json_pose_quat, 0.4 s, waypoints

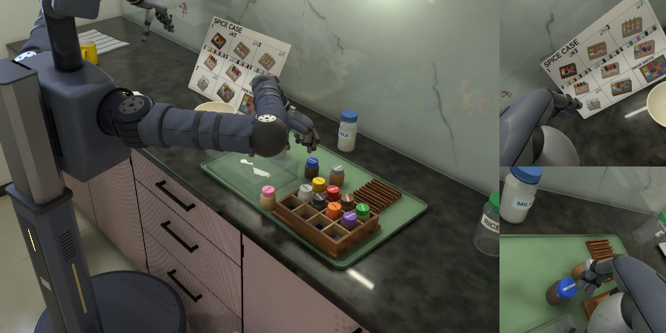R 495 -418 115, -1 0 -100, 54 -84 0, 49, tips 15 15 125, 24 78 126, 6 79 126, -9 40 66, -22 39 60. L 479 149 334, 0 0 -100, -100 0 0, 96, tips 15 12 123, 21 -106 124, 4 -106 125, -13 -107 122, -28 -104 102. Base. Camera -621 -1148 960, 63 52 -57, 64 -77 0
{"right": {"position": [0.495, -0.418, 0.115], "rotation": [0.001, -0.960, -0.279, 0.004], "gripper": 0.049, "thumb": [0.015, 0.015, 0.125], "index": [0.024, 0.078, 0.126], "middle": [0.006, 0.079, 0.126], "ring": [-0.009, 0.040, 0.066], "little": [-0.022, 0.039, 0.060]}, "left": {"position": [0.479, 0.149, 0.334], "rotation": [0.000, -0.707, 0.707, 0.000], "gripper": 0.096, "thumb": [0.015, 0.012, 0.123], "index": [0.021, -0.106, 0.124], "middle": [0.004, -0.106, 0.125], "ring": [-0.013, -0.107, 0.122], "little": [-0.028, -0.104, 0.102]}, "base": [0.000, 0.000, 0.000]}

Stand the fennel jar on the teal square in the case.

{"right": {"position": [0.548, -0.316, 0.096], "rotation": [0.003, -0.963, -0.268, 0.001], "little": [-0.021, 0.039, 0.060]}}
